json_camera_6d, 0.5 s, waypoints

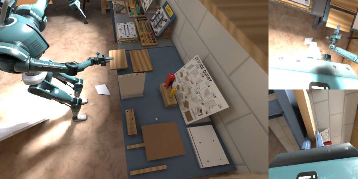R -206 -288 1184, 99 -14 9, 0 -54 -84, 16. L -425 -616 1046, 35 47 81, 16 82 -55, 0. Base. Camera 1712, 1 -53 -85
{"right": {"position": [-0.206, -0.288, 1.184], "rotation": [-0.168, -0.833, 0.528, 0.002, -0.536, -0.844], "gripper": 0.016}, "left": {"position": [-0.425, -0.616, 1.046], "rotation": [0.924, -0.323, -0.206, 0.163, 0.819, -0.551], "gripper": 0.000}, "base": [0.000, 0.000, 0.000]}

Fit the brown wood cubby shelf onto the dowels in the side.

{"right": {"position": [-0.209, -0.385, 1.026], "rotation": [-0.160, -0.833, 0.530, -0.018, -0.534, -0.845], "gripper": 0.000}, "left": {"position": [-0.426, -0.616, 1.046], "rotation": [0.924, -0.323, -0.206, 0.163, 0.819, -0.550], "gripper": 0.000}, "base": [0.000, 0.000, 0.000]}
